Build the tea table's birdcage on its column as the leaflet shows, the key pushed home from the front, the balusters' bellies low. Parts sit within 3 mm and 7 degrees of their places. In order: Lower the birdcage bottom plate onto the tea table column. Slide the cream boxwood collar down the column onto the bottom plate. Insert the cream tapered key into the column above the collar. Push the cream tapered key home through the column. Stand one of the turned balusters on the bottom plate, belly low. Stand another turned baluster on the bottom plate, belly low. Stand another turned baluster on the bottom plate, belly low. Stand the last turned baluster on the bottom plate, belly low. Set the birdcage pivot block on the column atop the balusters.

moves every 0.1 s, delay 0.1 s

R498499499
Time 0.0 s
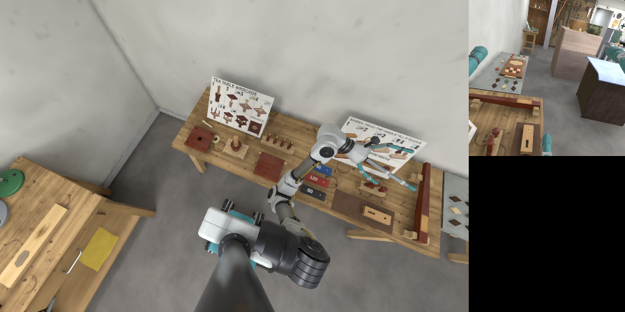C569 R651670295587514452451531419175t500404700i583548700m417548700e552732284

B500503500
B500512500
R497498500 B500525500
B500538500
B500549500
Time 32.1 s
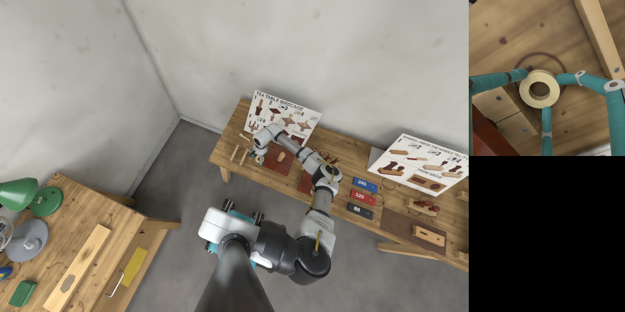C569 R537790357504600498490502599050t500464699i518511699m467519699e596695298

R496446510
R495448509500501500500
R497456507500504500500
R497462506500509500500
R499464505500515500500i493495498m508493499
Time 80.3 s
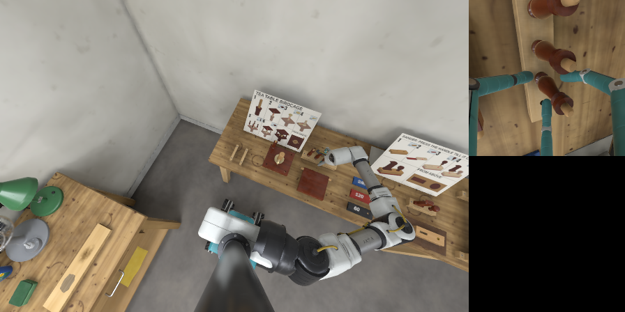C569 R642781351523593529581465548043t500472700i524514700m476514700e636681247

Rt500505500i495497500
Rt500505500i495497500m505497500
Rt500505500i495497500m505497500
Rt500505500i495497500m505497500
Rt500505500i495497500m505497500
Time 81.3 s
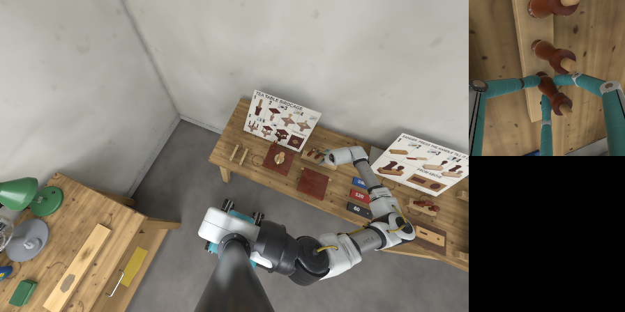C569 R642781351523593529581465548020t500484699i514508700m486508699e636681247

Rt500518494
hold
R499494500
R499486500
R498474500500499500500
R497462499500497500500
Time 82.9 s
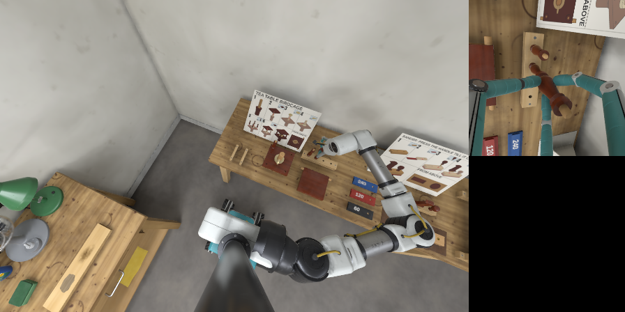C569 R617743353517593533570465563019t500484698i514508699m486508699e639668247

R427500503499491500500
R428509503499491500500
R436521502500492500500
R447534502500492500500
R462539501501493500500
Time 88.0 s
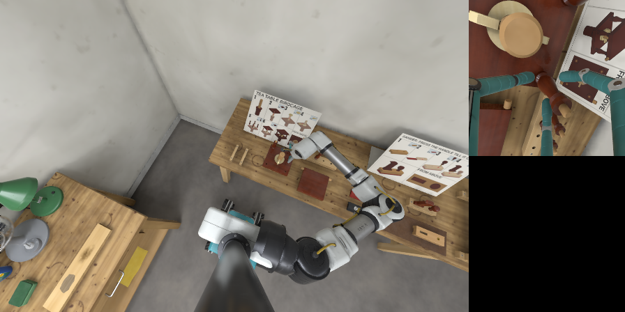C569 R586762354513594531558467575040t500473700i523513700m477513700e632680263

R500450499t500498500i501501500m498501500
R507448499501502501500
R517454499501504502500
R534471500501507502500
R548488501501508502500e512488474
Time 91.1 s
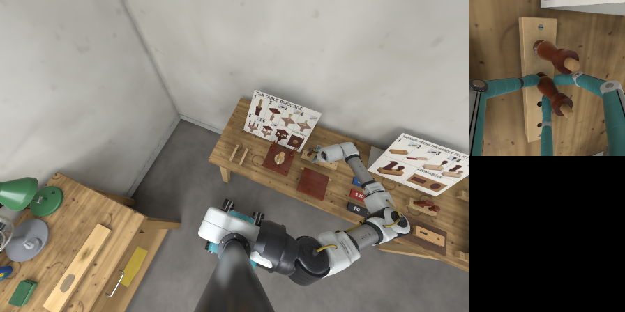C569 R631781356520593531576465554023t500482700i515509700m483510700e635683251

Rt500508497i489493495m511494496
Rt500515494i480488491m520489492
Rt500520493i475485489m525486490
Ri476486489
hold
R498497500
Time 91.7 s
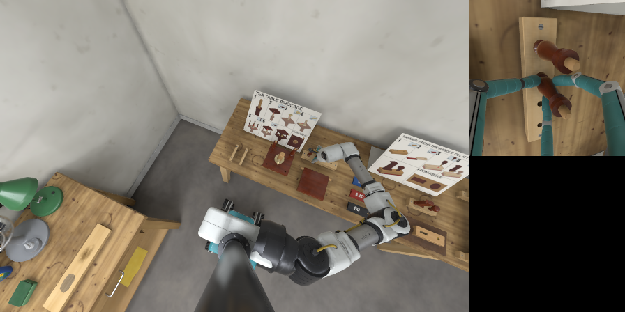C569 R631781356520593531576465554020t500484699i513508699m485509699e635683251

R498490500t500518494m523486490
R498480500
R498465499500498500500
R496452498499495500500
R491440497499492500500
R485432496499490500500
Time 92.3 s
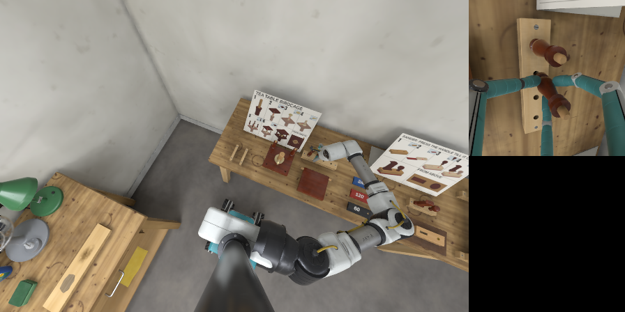C569 R631771356519593531575465556020t500484699i513508699m485509699e637678249

R476430495499489500500
R468431493499488500500
R457436491499488501500i478485490
R449443489499488501500
R441452487499489501500e501483505
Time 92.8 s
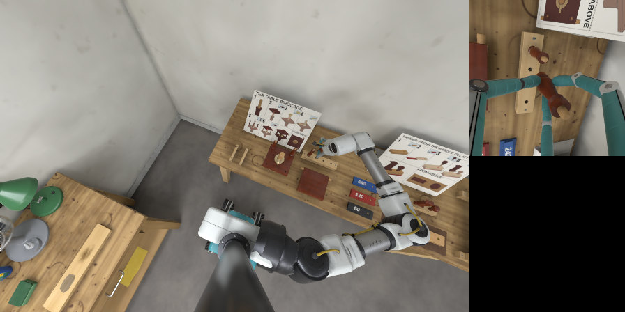C569 R620746354514593533566466567020t500484699i513508699m485509699e639669246

R435460486499489500500
R431467486499488500500
R428475485499488500500
R426482484499488500500
R424487484500489500500
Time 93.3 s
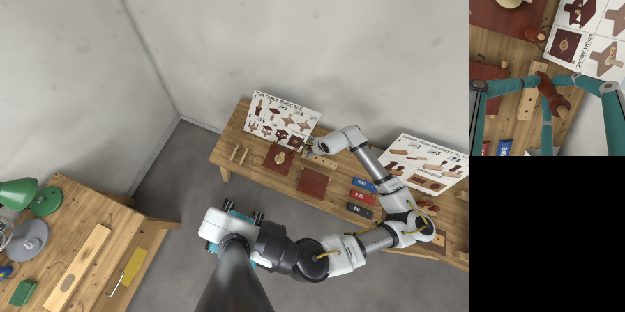C569 R598733350509593534556467576020t500484699i513508699m485509699e639666251

R424493484500489500500
R424499484500489500500
R425508484500488501500
R427517485500488501500
R434531486500488501500
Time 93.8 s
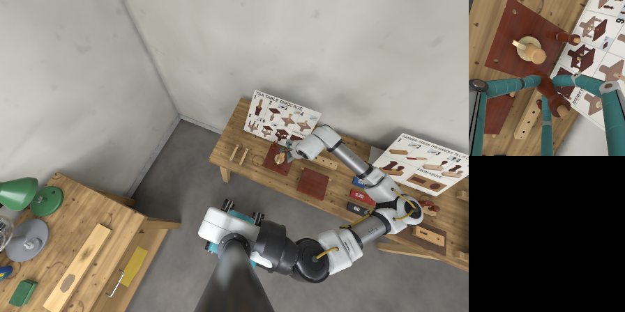C569 R569731344504593535544466583020t500484699i513508699m485509699e635667263

R442542487500488500500m524485490
R456553490501489500500
R469558492501489500500
R481553495501491501500
R490542497501493501500
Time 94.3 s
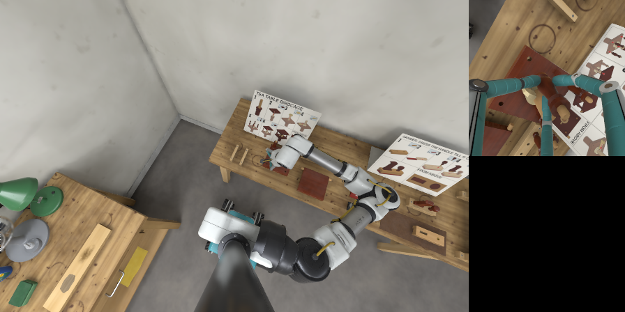C569 R548749340498593536530466589019t500484699i513508699m485509699e628679273

R495526498
R498513499
hold
hold
hold
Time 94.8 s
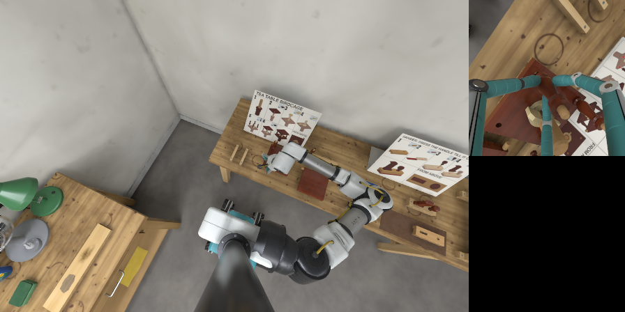C569 R547758339496593536526466590019t500484699i513508699m485509699e627683272

hold
R499499500500500499500
R498499501498500498500
R498499501497500497500
R498499502496500497500
R498500501
R498502501498500499500
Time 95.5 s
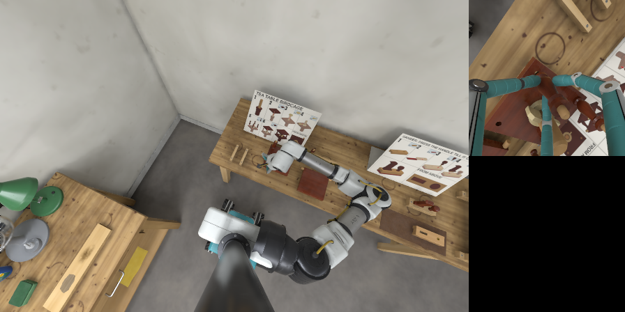C569 R547758340498594534525467591019t500484699i513508699m485509699e626682274

R499504500
R499505499
R499505499
R499505499
R499505500
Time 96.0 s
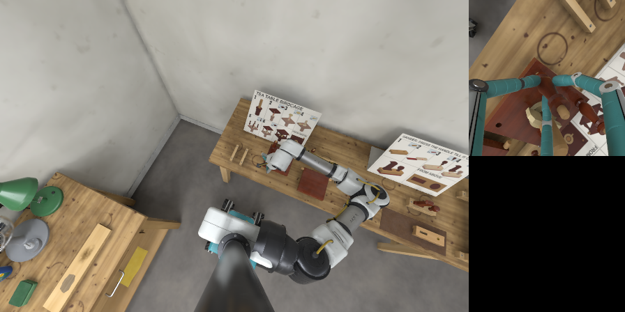C569 R547760340499595533525469592019t500484699i513508699m485509699e625683275

R498505500
R498505500t500518494m523485489
R498506500
R499505499
hold
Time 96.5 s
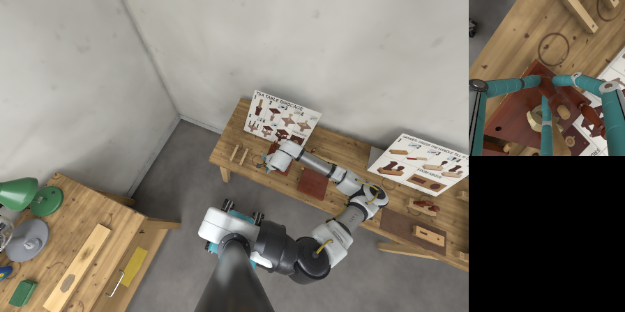C569 R547763340499595532525469592019t500483699i513508699m485509699e625684275

hold
hold
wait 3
R499500500
hold
hold
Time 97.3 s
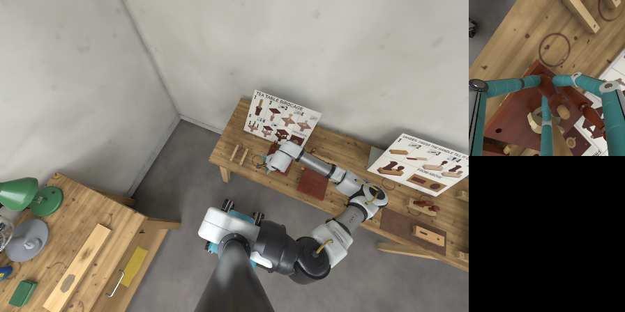C569 R547763340499595533525469592019t500483699i513508699m485509699e625684274

R499500499
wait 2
Rt500509497i489492495m512492495
Rt500499500i499500500m500500501
Ri501500500m499500500
Rt500499500i501501500m499501500
Rt500498500i501501500m499501499
Rt500497500i502501500m498501500
Rt500492500i508504500m493503500
hold
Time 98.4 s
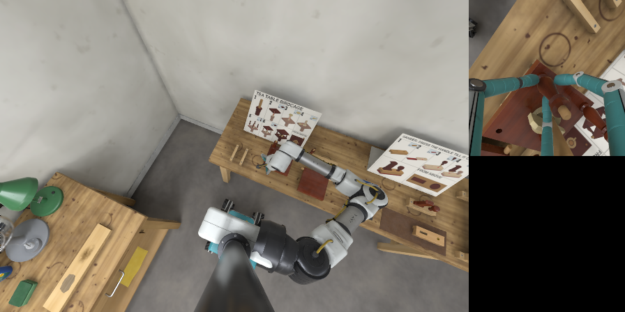C569 R547764340499595533525469592026t500480699i516510700m483511699e625685274

hold
hold
hold
hold
R499489500
R499478500
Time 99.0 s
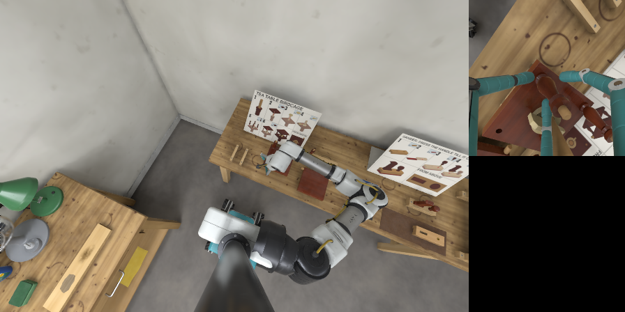C569 R547764340499595533525469592041t500473699i523514700m477513699e625685274

R499461500
R499448500499501500500t500498501i501501500m499501500
R506439502499505500500
R515438505498509500500
R531449510499512500500
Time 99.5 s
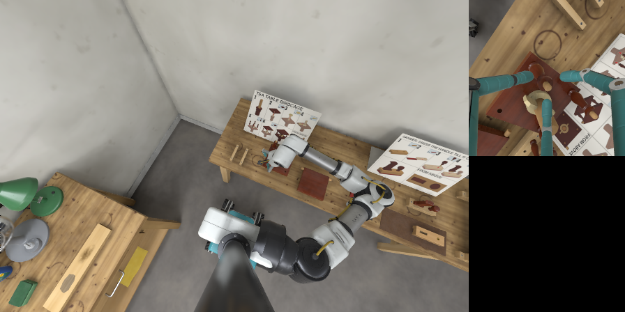C569 R549745341500595532528469591044t500471700i524514700m476514699e627676276

R546463513499514499500
R558480517500515499500
R564492518501515499500
R567503519501515499500
R567509519501515499500
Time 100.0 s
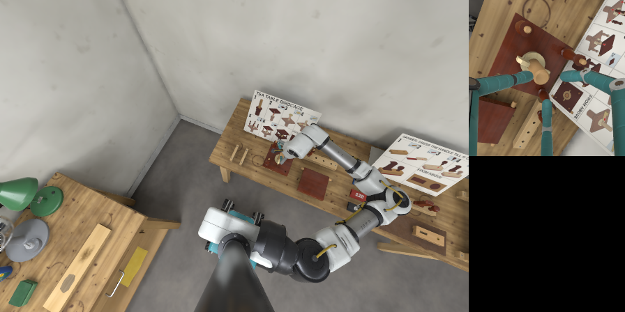C569 R570737347506595531545469584044t500471700i524514700m476514699e633670267

R567512519502515499500
R567514519502515500500
R566516519502515500500
R566518518502515500500e507501480
R564523518503515500500
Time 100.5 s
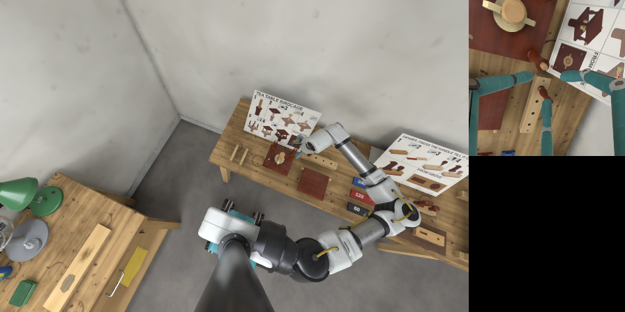C569 R596743354512594531561468573044t500471700i524514700m476514699e636670258

R561528517503515500500
R555537515503515500500
R548546513503514501500
R535556509503513501500
R522563505503511501500
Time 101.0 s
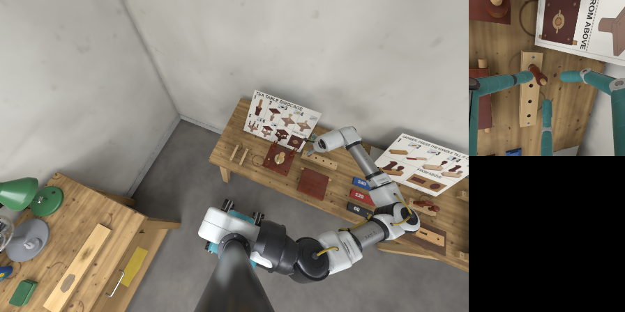C569 R617758360517594531574467559044t500471700i524514700m476514699e636675255

R510563502502507501500
R503558500
R500546500
R499534499
R499520499
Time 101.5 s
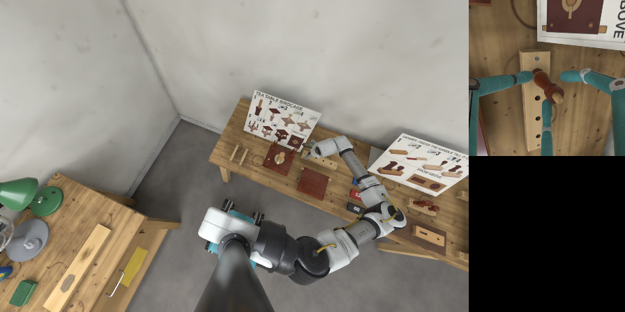C569 R620779361517593531578468554044t500471700i524514700m476514699e633684257

hold
hold
hold
hold
Rt500504500i497498500m502499500
Rt500506500i495497500m504497500
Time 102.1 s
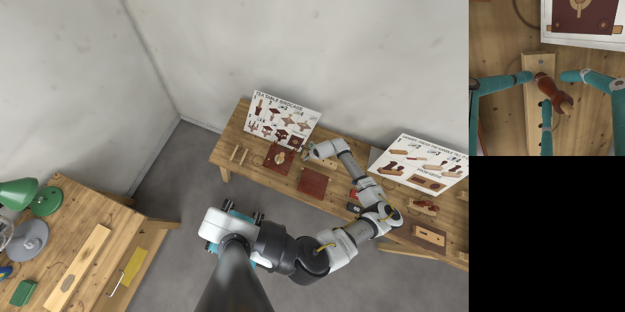C569 R620782361518593531578467554044t500471700i524514700m476514699e633685257

Rt500506500
Rt500506500i495497500m504498500
Rt500506500i495497500m504498500
Rt500506500m504498500
Rt500506500i495497500m504498500
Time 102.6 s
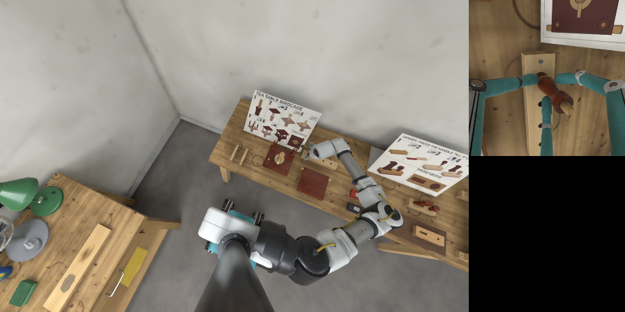C569 R620782361518593531578467554028t500481700i517510700m481511699e633685257

Rt500501499i499499499m504498500
Ri500499499m500499500
Rt500509497i490494496m508495497
Rt500517495i481489493m516491494
Rm517491493
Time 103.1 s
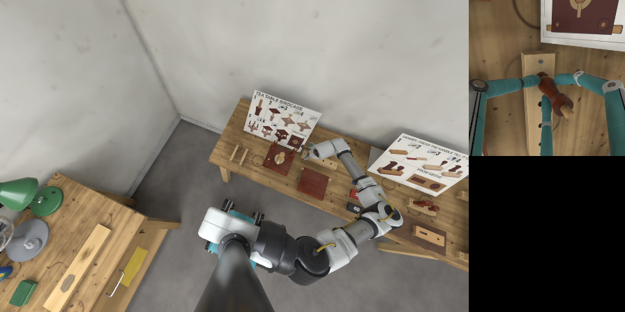C569 R620781361518593531578467554023t500484699i516509699m484509699e633685257

Rt500514496
Rt500513496
R498497500
R498491500m517491494
R498482500
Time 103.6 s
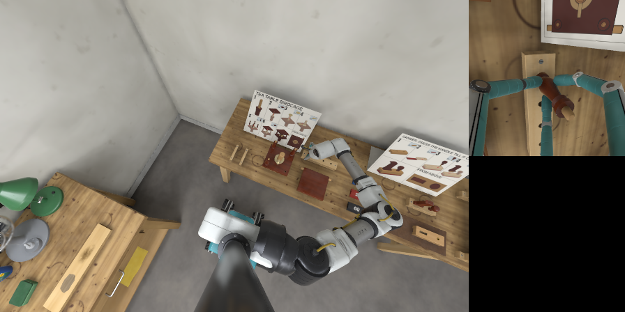C569 R620781361517593531578467554020t500486699i514509699m484509699e633685257

R497470498500499500500
R493460496500498500500
R484452489500496500500
R474448482500494500500
R463452473500493500500
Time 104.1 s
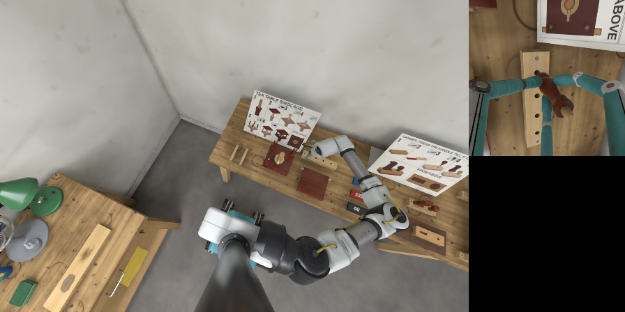C569 R618769359517593532576467556020t500486699i515509699m485509699e635679254

R455458467499493500500
R449467462499493500500t500514495i480489492m520489492
R446473460499493500500t500516494i477487491m522488491
R444478459499493500500t500518494i475486490m525487490
R443482458499494500500t500516495i478487491m523488491e503494494
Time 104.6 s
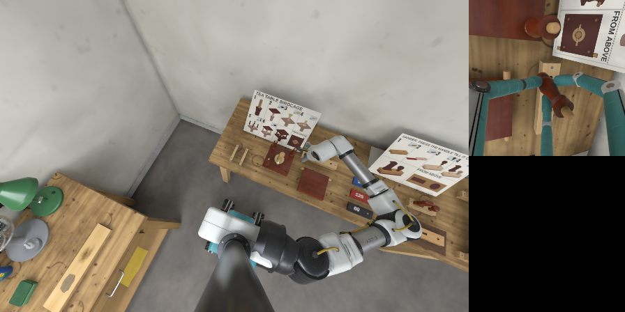C569 R600755347514593534571467563019t500487699i514509699m485509699e638674248

R442486458500494500500t500512496i483490493m518491493
R443491459500494500500
R447501462500493500500
R455511467499494500500i482490493
R469519477499495500500
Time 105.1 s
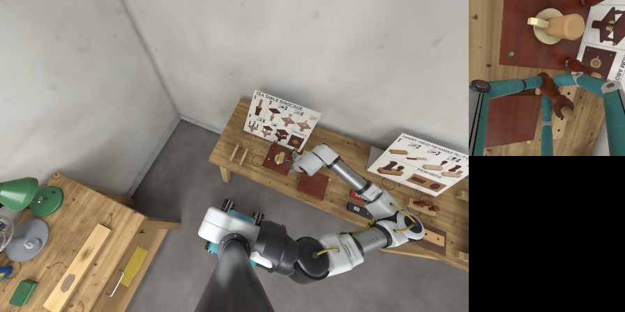C569 R580752332511593535565467568020t500487699i515509699m485509699e638675250

R481522486
R490516493
hold
hold
hold
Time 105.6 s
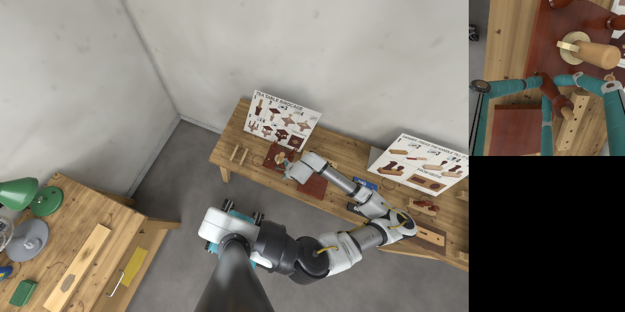C569 R573758327510593534563467571020t500487699i514509699m485509699e637679250

hold
hold
R498500500499500498500
R497500500498500496500
R496500500498500495500
R496500500498500495500t500511497i482491494m519491493
